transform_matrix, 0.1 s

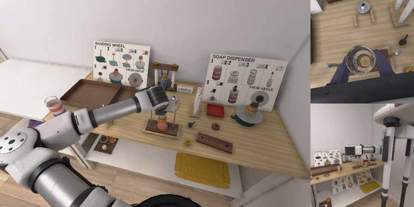R 728 95 163, 59 0 -81, 1 -100 1, 49. Base. Head 13 44. Camera 250 19 659, 70 17 -69, 23 -97 0
matrix: 0.805 0.010 0.593 0.728 0.014 -1.000 -0.002 0.095 0.593 0.010 -0.805 0.163; gripper: 0.049
base: 0.000 0.000 0.000
head: 0.233 0.768

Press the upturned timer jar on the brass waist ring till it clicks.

matrix: 0.805 0.010 0.593 0.728 0.014 -1.000 -0.002 0.095 0.593 0.010 -0.805 0.161; gripper: 0.039
head: 0.231 0.768
